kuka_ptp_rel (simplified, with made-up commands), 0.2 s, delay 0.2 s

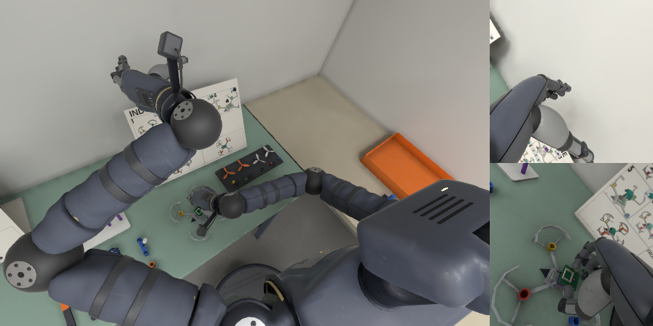R joints 55 -3 -84 96 21 -84 65, 424 183 30, 2 0 -100, 88 47 2, 17, tips 17 25 107, 17 68 108, 6 44 65, -10 42 57, -21 41 53. L joints 100 52 -56 122 41 -102 153, 560 241 536, 90 -38 -20, -35 -92 18, 96, tips 15 12 123, 21 -106 124, 4 -106 125, -13 -107 122, -28 -104 102. Torso joints 718. Base. Camera 117 285 845, 45 -34 -83, -39 -91 16

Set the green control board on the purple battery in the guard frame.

R: PTP_REL {A1 0.10, A2 0.09, A3 -0.81, A4 -0.19, A5 -0.10, A6 0.54, A7 0.65}
R: GRIP(1.5)
L: PTP_REL {A1 -0.07, A2 0.16, A3 0.04, A4 0.19, A5 0.03, A6 0.02, A7 0.08}
